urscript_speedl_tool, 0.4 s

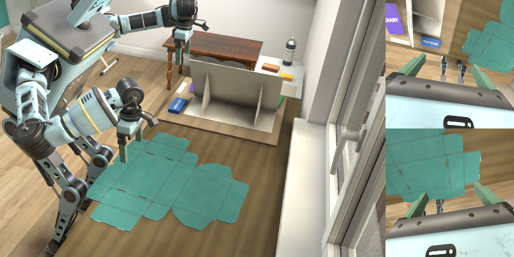R -147 784 1026, 0 100 0, -28 0 -96, 110. L 4 667 1515, 0 100 0, -28 0 -96, 110. Base. Camera 1002, 4 56 83, 100 -7 0

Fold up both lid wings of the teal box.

speedl(in_tool([0.000, 0.000, 0.000, 0.00, 0.00, 0.00]), a=5) # right
rq_move(0) # right
speedl(in_tool([0.000, 0.000, 0.000, 0.00, 0.00, 0.00]), a=5) # left
rq_move(0) # left
set_base([0.042, -0.173, -0.054])
